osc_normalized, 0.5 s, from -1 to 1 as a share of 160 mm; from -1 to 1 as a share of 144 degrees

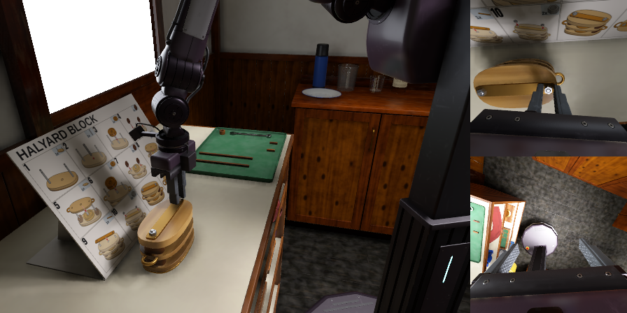R 457 -165 1242, 0 0 -100, 0 -100 0, 110. L -12 624 961, 1 0 -100, 84 -55 0, 18. Base. Camera -689 613 1371, 89 -16 -42, -18 -98 0

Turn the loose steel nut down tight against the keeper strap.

[0.000, 0.000, 0.000, 0.000, 0.000, 0.000, -1.00, -0.002, -0.001, 0.000, 0.000, 0.001, 0.028, 1.00, 0.000, 0.000, 0.000]
